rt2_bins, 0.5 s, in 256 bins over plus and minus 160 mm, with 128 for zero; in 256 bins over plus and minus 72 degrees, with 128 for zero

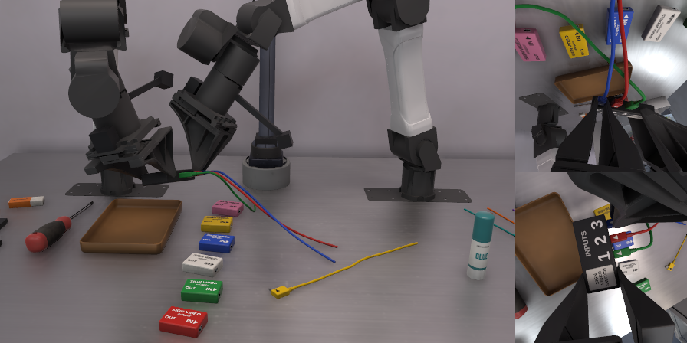R 304 -151 128, -14 28 -95, 24 94 24, 44. L 250 -95 117, 9 -54 -83, 92 -28 28, 10. Camera 1056 42 396, -94 -5 -33, -6 100 0

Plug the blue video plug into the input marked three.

0 129 128 128 128 128 128 142 128 126 129 127 128 128 171
